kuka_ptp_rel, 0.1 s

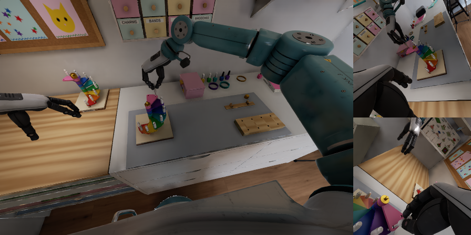R joints 99 23 -90 75 112 -55 -34, 552 -11 227, 5 6 -100, 17 98 7, 1, tips 16 38 124, 24 53 125, 6 54 125. L joints 76 81 -60 118 104 -65 -21, 416 304 231, 0 0 -100, -58 82 0, 96, tips 15 12 123, 21 -106 124, 4 -106 125. Torso joints 338. Base. Head -12 52. Camera 131 -16 537, 60 -13 -79, -21 -98 0

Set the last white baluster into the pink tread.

R: PTP_REL {A1 -0.15, A2 0.06, A3 -0.02, A4 0.09, A5 -0.10, A6 0.12, A7 -0.03}
R: GRIP(0.0)
